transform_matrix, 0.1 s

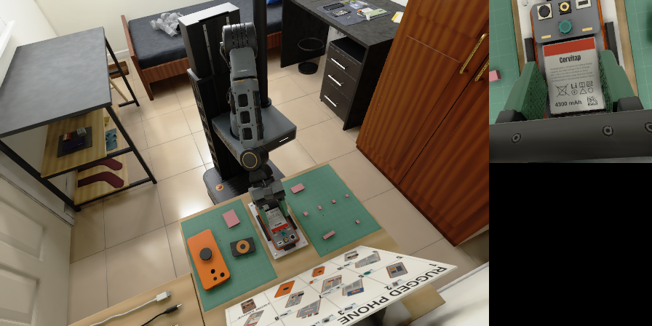R 527 -174 39, 73 -11 -68, -16 -99 -1, 55. Base. Camera 825 -392 749, -58 27 -77, 51 86 -8
matrix: 0.668 -0.156 0.728 0.527 -0.110 -0.988 -0.111 -0.174 0.736 -0.006 -0.677 0.039; gripper: 0.055
base: 0.000 0.000 0.000

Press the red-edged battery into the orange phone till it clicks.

matrix: 0.667 -0.155 0.728 0.527 -0.109 -0.988 -0.111 -0.174 0.737 -0.006 -0.676 0.036; gripper: 0.070
